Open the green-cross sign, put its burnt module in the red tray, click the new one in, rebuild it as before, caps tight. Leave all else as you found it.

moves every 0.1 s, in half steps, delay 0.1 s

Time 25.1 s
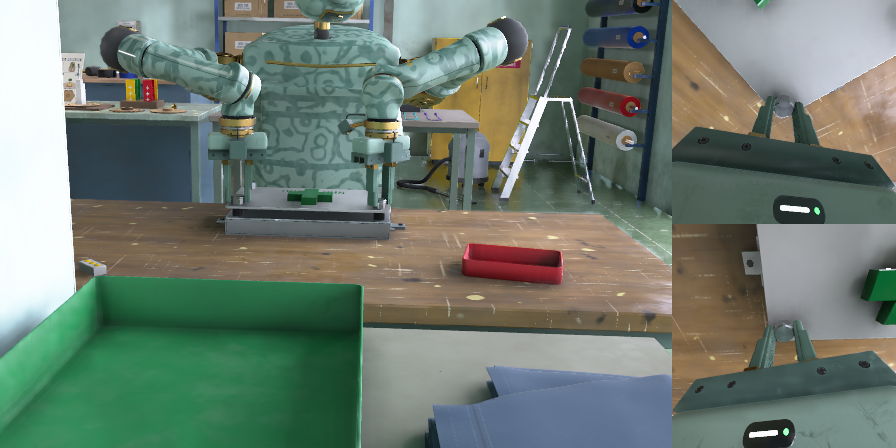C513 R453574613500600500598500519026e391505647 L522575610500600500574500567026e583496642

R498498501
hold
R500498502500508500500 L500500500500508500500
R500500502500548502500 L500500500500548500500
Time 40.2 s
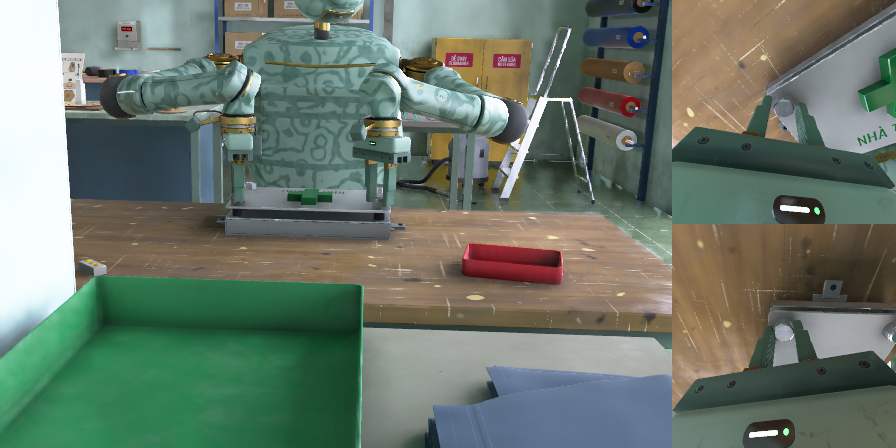C513 R452573613500600500479500598026e389528646 L522574611500600500432500573026e586536640

hold
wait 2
R500500502500452500500 L500498502500452500500
R500500502500404500500 L500498502500404500500
R500500502500382500500 L500498502500382500500
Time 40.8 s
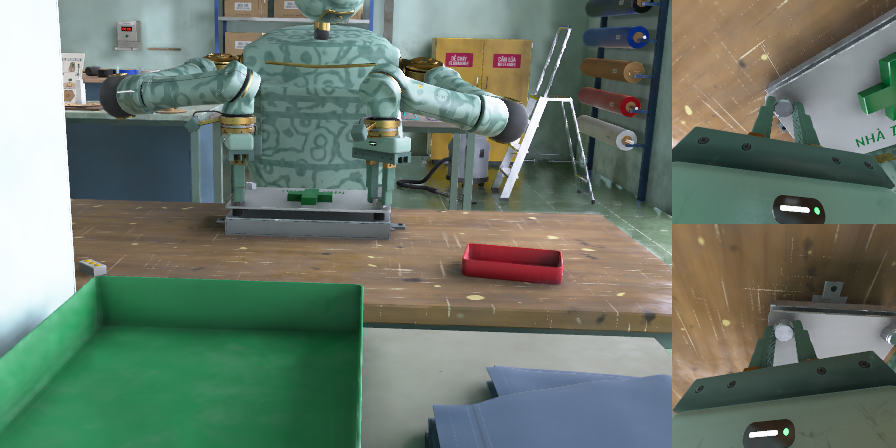C513 R452573613500600500468500595026e389527646 L522574611500600500424500565026e586535640

R499500504500382500500 L500498502500382500500
R499500504500382500500 L500498502500382500500e506470499
R499500504502382500500 L500500502500382500500
R499500504502382499500 L500500502500382500500
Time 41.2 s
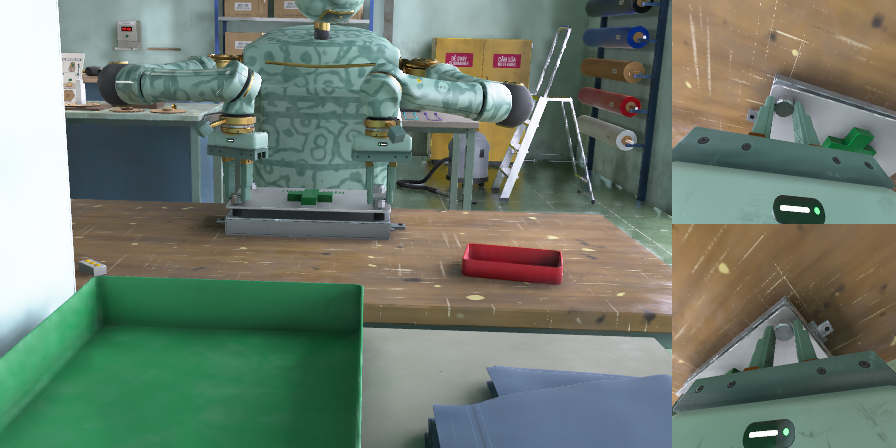C513 R453573613500600499407500538026e389521646 L522574611500600500401500485026e587527640

R497500503502380499500 L500500502498382501500
R497500503502380500500 L500500502498382501500
R497500503500380500500 L500500502500380500500
R497500503502382500500 L500500502500380500500
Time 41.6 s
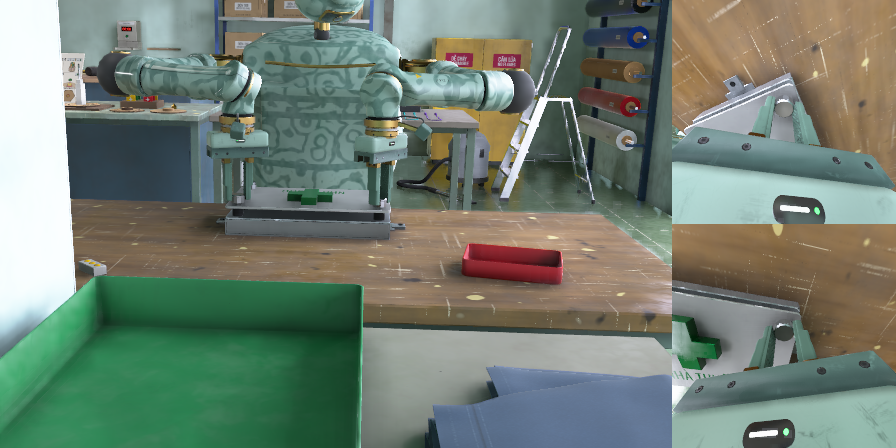C513 R453573613500600500411500455026e389516647 L522574611500600500446500416026e588520640

R497500503502382500500 L500500502500380500500
R497500503502380500500 L500500502500380502500
R497500503502380500500 L499500504500380502500
R497500503502382500500 L499500504500382500500
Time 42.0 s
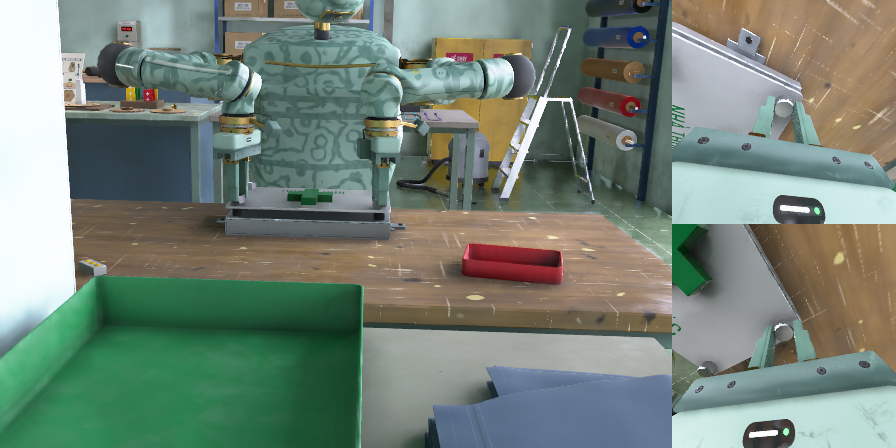C513 R453573613500600499476499403026e389512647 L522574610500600500529500404026e588513640

R497500503502382500500 L499500504500382500500
R497500503502380500500 L499498504500380500500
R497498503502380500500 L500498502500382500500
R497498503502380500500 L500498502500382500500
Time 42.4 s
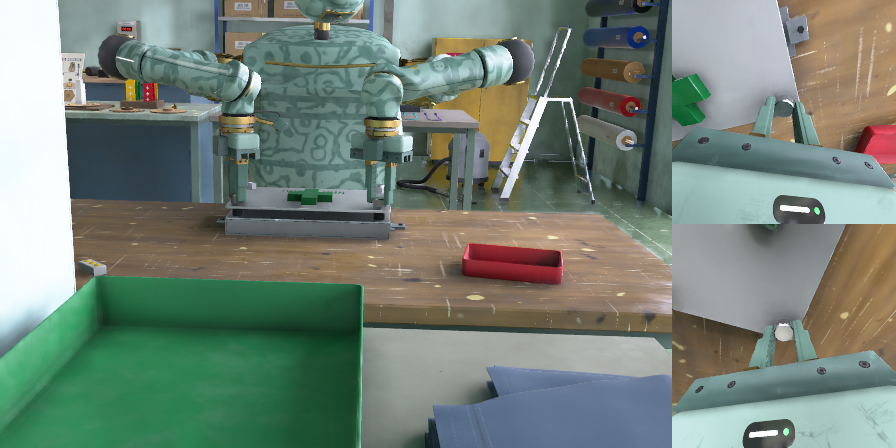C513 R453573613500600499557499418026e389508647 L522574611500600499591500459026e586505641

R497496503502382500500 L500496502500380500500
R497496503502382500500 L499496504500380500500
R497496503500388500500 L499496504500390500500
R497496503500428500500 L500496502498430500500
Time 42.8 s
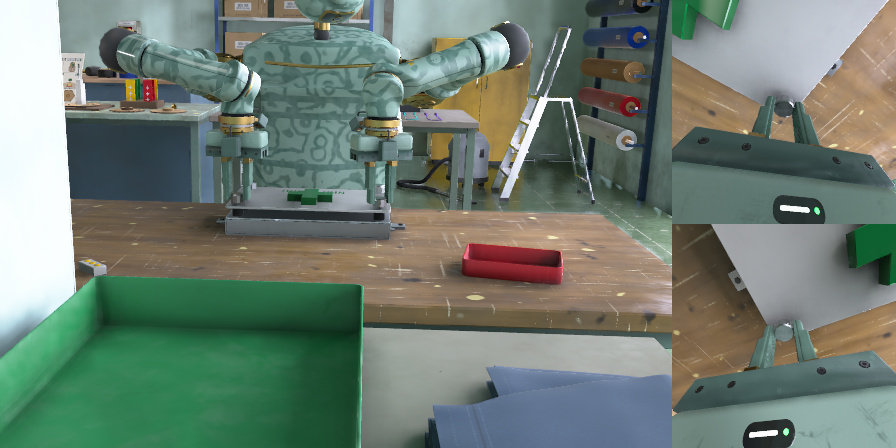C513 R453573613500600500599500490026e390505647 L522574610500600500590500543026e584498642

R497496503500472502500 L500496502500472500500
hold
L501498502500500500500
hold
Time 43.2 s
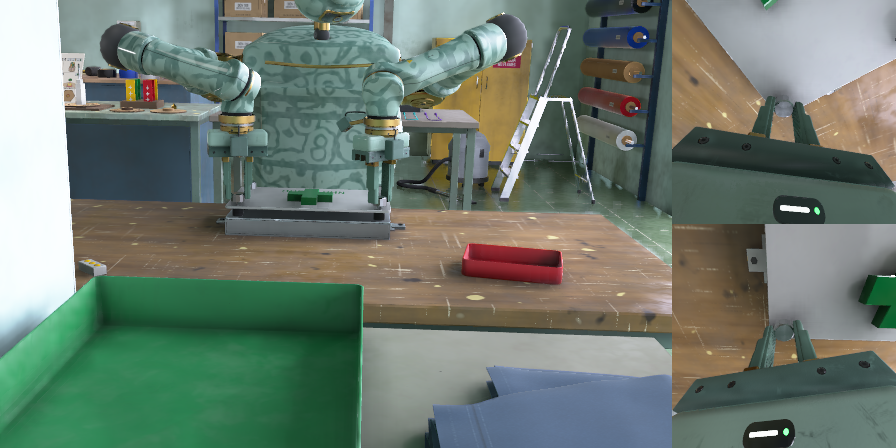C513 R453573613500600499598500522026e391503648 L522574610500600500573500569026e582495642

R497494503502504500500 L500496502498504500500
R495478503502524500500 L501478502500522500500
R493462503500548502500 L503462503500546500500
R481462502500574502500 L516464502500574500500
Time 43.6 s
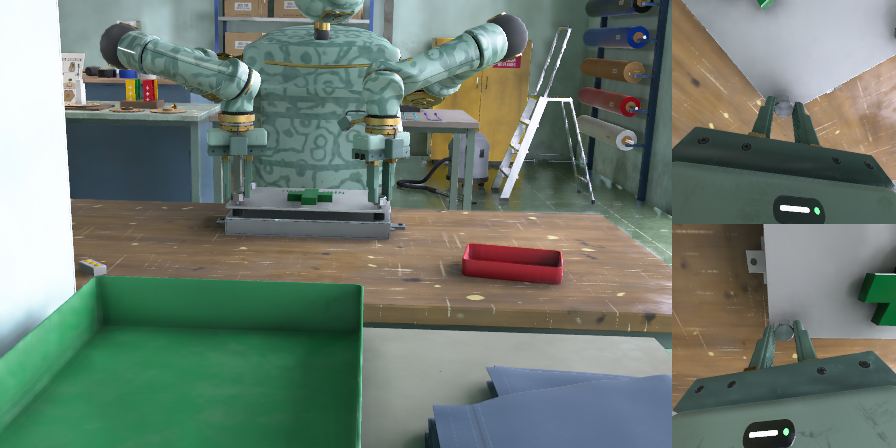C513 R453571613500600500599500516026e390503648 L522572610500600500577500564026e583494642

R469476503500594502500 L531478501500594500500
R454490502500604500500 L548492499500604500500
R446498502500606500500 L556498499500606498500
R444508503500606500500 L557508501500604498500
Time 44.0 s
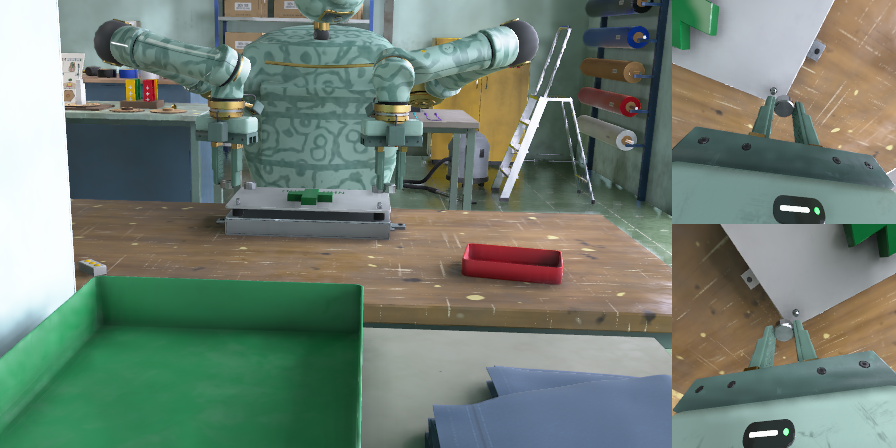C513 R446566613500600500590500456026e385502651 L528567610499600499600501508026e591499645

R446518504500604502500 L553518500500604498500
R456534504500606502500 L545534500500606498500
R469546503500606502500 L533546499500606498500
R481554502500606502500 L518556500500606500500
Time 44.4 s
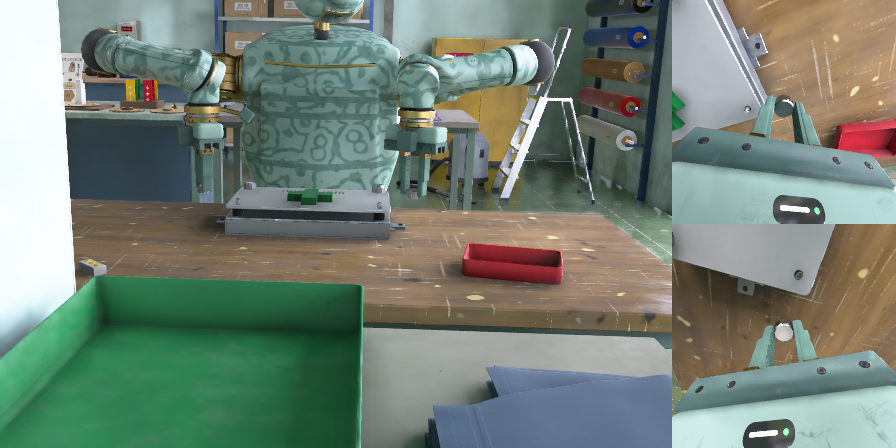C513 R435570614500600500534500406026e377507656 L539571610500600500578500437026e600508649

R492558500500606502500 L508558500500606500500
R500558502500606500500 L502558500500606500500
R501556502498600500500 L500556500498602500500
R500544502498578500500 L500544502498578500500
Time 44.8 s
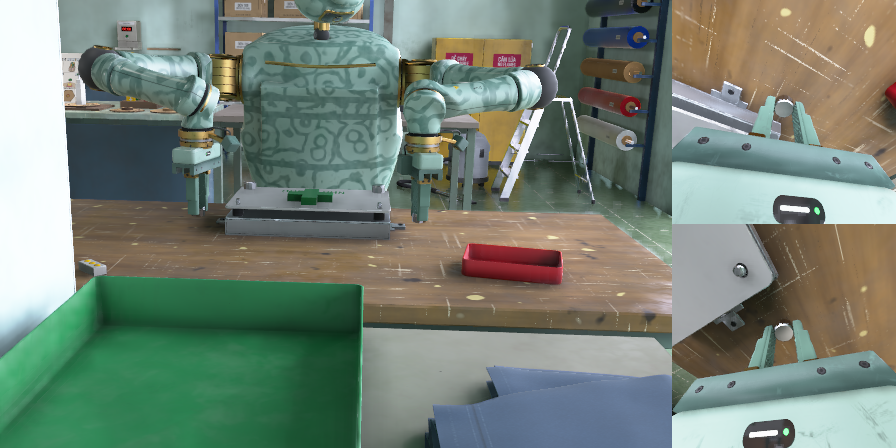C513 R433582614500600501460500408026e376516656 L541583610500600500513500401026e602520649

R500530502500552502500 L500530502500552500500
R500514500500526500500 L500512502500526500500
R502504500500508500500 L500504500
hold
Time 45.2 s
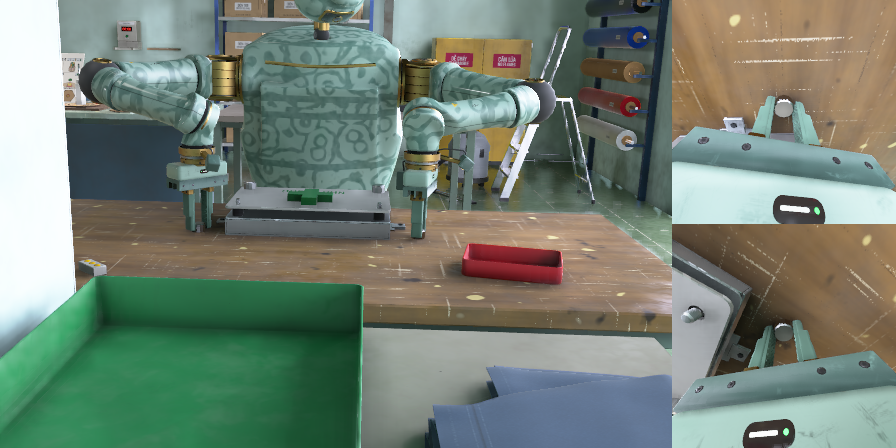C513 R433589614500600500426500433026e376521656 L541590610500600500471500404026e602526650

hold
R500500500500500500500
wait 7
R500500500500500500516 L500502500500498500516
hold
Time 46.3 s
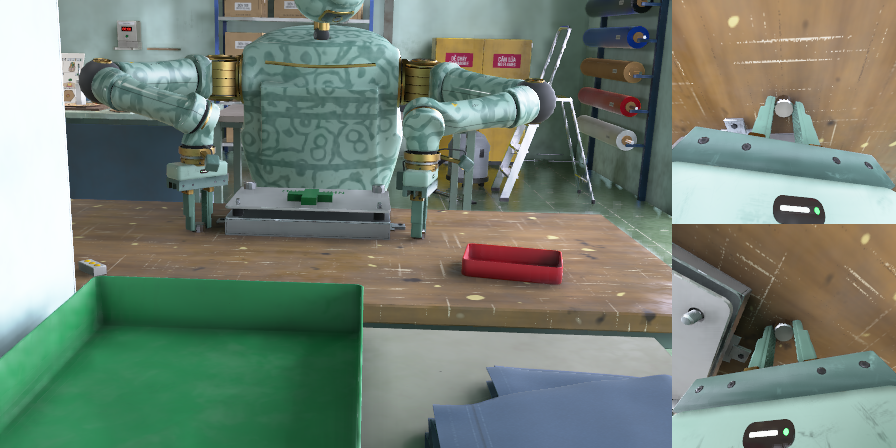C513 R433589614500600500426500433026e376521656 L541590610500600500471500404026e602526650

hold
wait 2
L500498502
R500494502500504500500 L500494502500506500500
R500474502500524500500 L500472502500532500500
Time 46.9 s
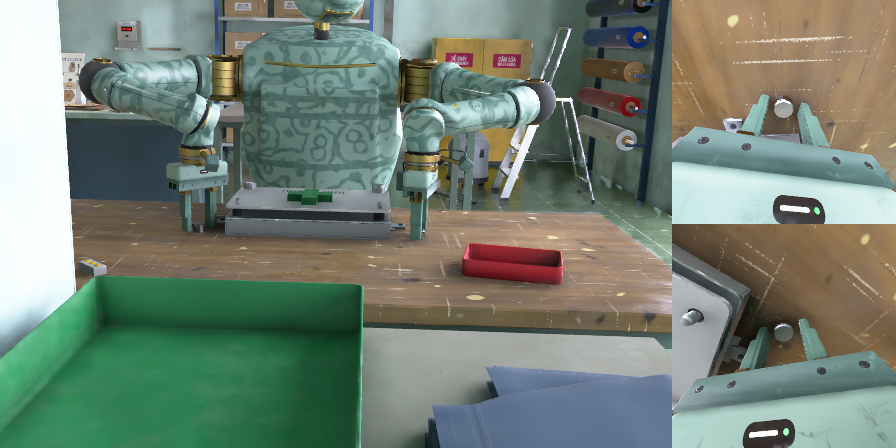C513 R433589613500600500426500433042e376521656 L541590610500600500471500404042e602527650

R500452502500548500500 L500448500500558500500
R500436502500564500500 L500434500500578500500
R501432502500572500500 L500432502500588498500
R503430505500576502500 L497430505500592498500
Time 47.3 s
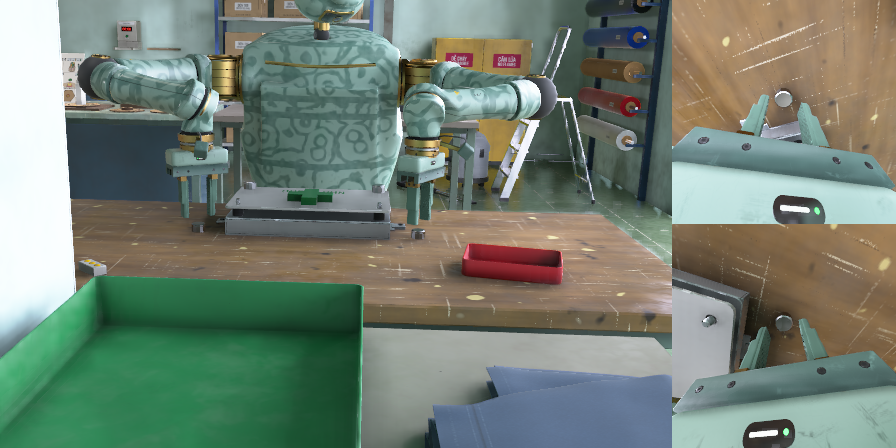C513 R433580614500600500410500457042e375519657 L541581610500600500439500420042e602524650

R507432512500578502500 L492432515500592500500
R514442528500578500500 L487442530500592500500
R525456545500576500500 L481458547500592498500
R534474565500576500500 L470476567500592498500
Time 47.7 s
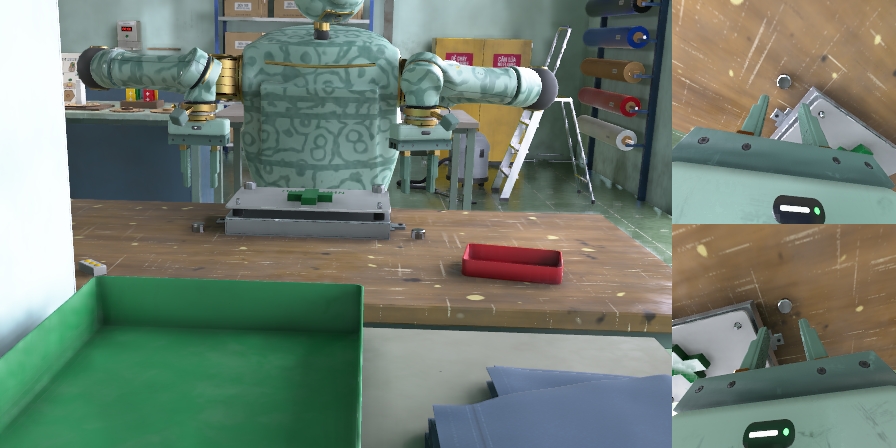C513 R434567616500600500401500512042e375515658 L540568613500600500403500475042e602520650

R545488580502576500500 L460488583500590500500
R549496591502576500500 L456496592500590500500
R550500594502576500500 L455500596502592499500
R550500592500578500500 L457502595502592499500
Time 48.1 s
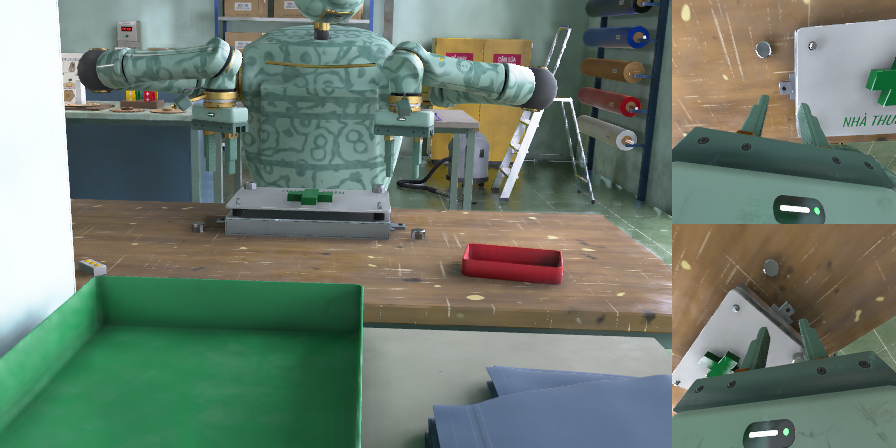C513 R443563632500600500422500562042e375517657 L532564629500600499408501540042e601520649

R546502585500578500500 L459502587502592500500
R536508568502576500500 L470510569502590500500
R524520547502576500500 L479520546502590500500
R515538524502576500500 L488538524502590499500
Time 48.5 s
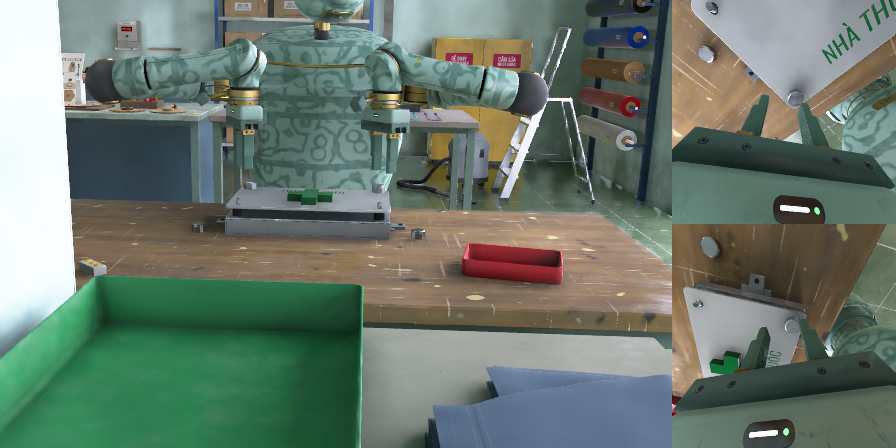C513 R452564649500600499466501594042e381522652 L525565647500600499453501588042e595523644

R508550510500574500500 L493548511500590498500
R503544505500564500500 L497544503500578500500e492574508
R501528502500552500500 L500528502500560500500e495558511
R500514502500530500500 L500514502500534500500e496530507
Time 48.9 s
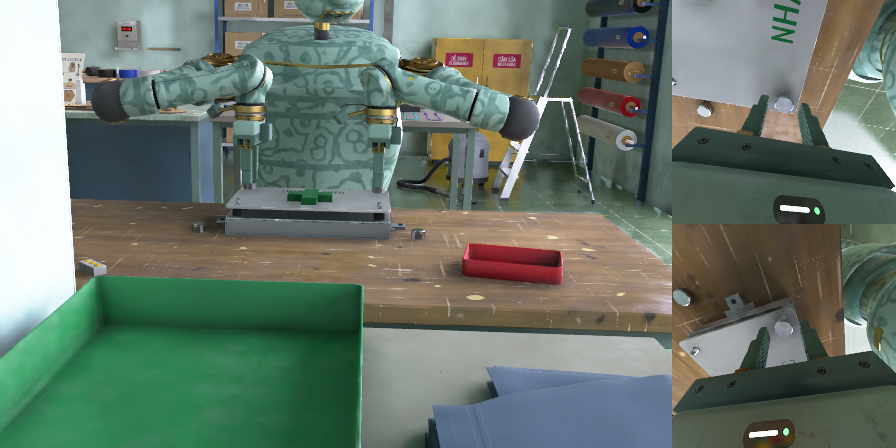C513 R454573652499600500518500598042e384532651 L523574650500600499514500599042e592537644

hold
hold
hold
R500498500500500498460 L502500500500500500460
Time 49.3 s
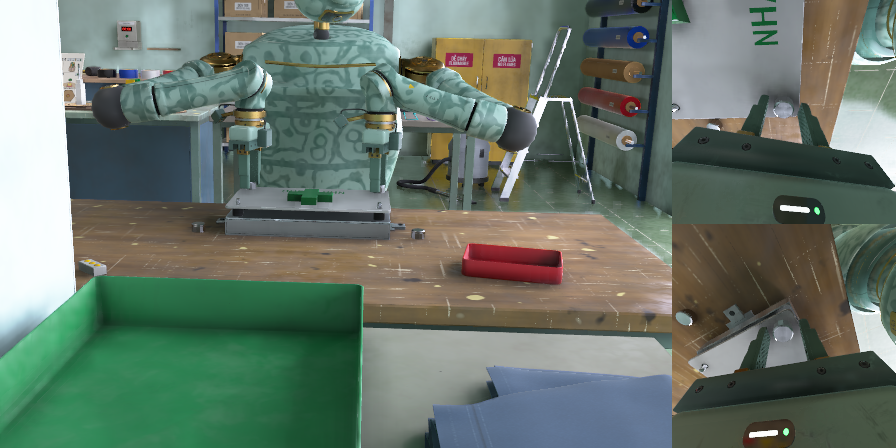C513 R454575652500600500531500595042e383534651 L523575650500600500529500596042e592540645

R500498500500500498460 L502498500500500500460
R500498500500500500460 L500498500500500500463
R501498502500490500490 L500498500500492500500
R501498502500450500490 L500498500500450500500
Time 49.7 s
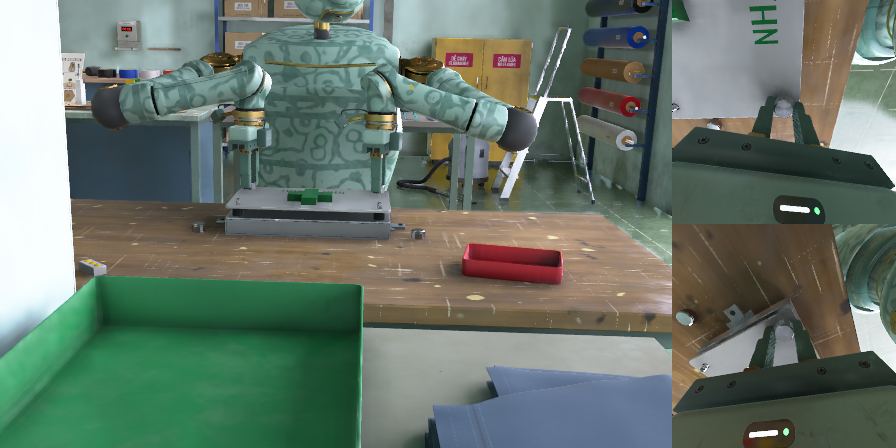C513 R454574651500600500530500595026e383534652 L523576650500600500529500596026e592541645

R501498502500406500490 L500498500500406502500
R501498502500382500500 L500498502500384502500
R501498502500378498500 L500498502500380502500e507462496
R501498502500378498500 L500498502500380502500
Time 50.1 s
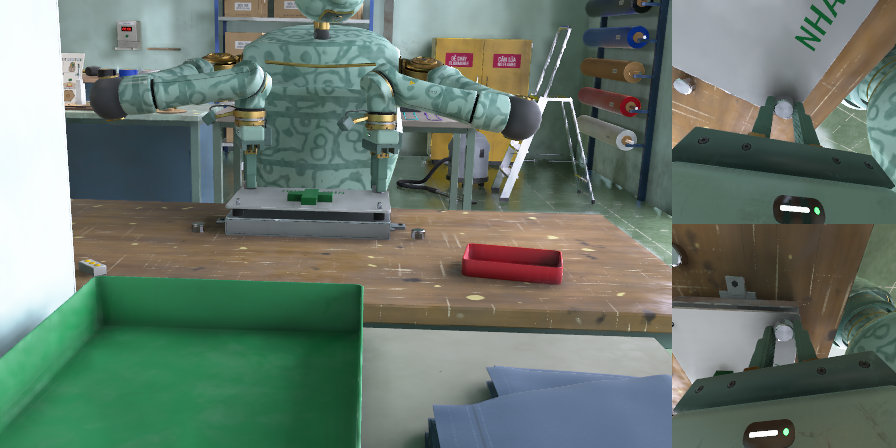C513 R454574651500600500466500594026e382530651 L523576650500600500464500593026e594535645

R500498502500378498500 L500498502500378502500
R500498502500378498500 L500498502500378502500
R499498504500378498500 L500498502502378500500
R499498504500378498500 L500498502502380500500e504468499
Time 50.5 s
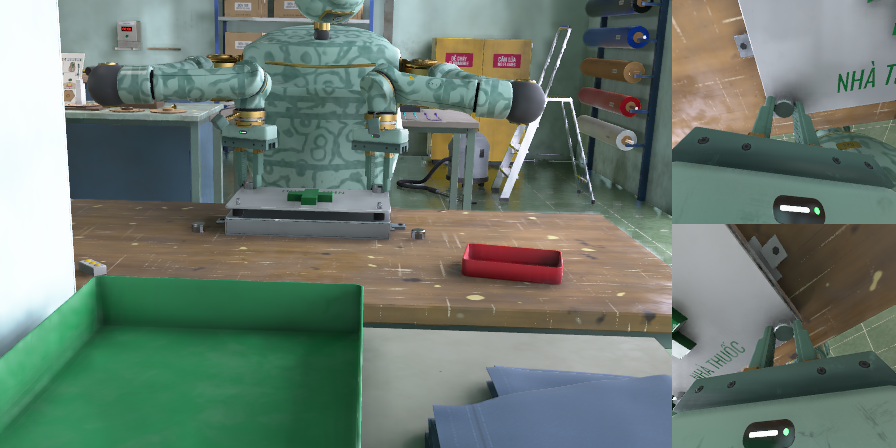C513 R454574651500600500406500535026e382523651 L523575650500600499405500532026e595526644

R499498504500378498500 L500498502500380502500
R499498504500378498500 L500498502500380502500
R499498504500378498500 L500498502500378502500
R499498504500378498500 L500498502500378502500
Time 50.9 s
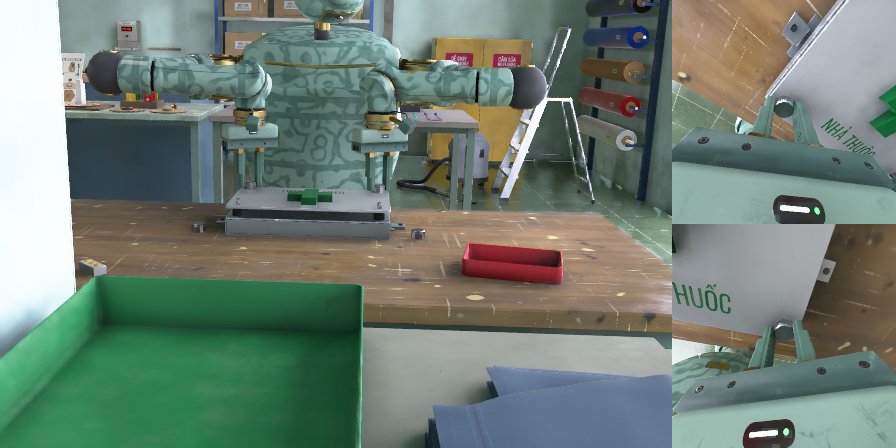C513 R454574651500600500414500450026e382517651 L523575650500600500414500449026e595519644

R499498504500380498500e501466504 L500498502500378502500
R499498504500380498500 L500498502500378502500
R499498504502378499500 L500498502500378502500
R497498503502378499500 L500498502500380502500e499472504
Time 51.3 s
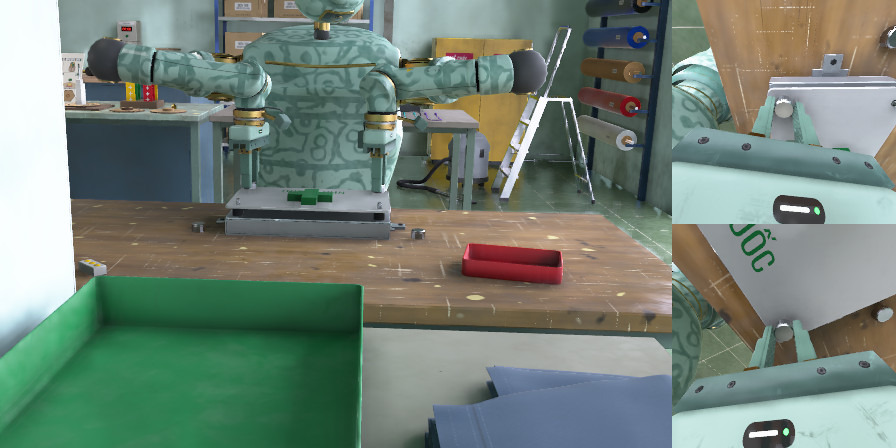C513 R454574651500600499482499402026e382510652 L523575649500600500485500401026e594511644

R497498503502380500500 L500498502500380500500
R497498503500380500500 L500498502500380500500
R497498503500378500500 L500498502500378500500
R497498503500378500500 L501498502500378500500
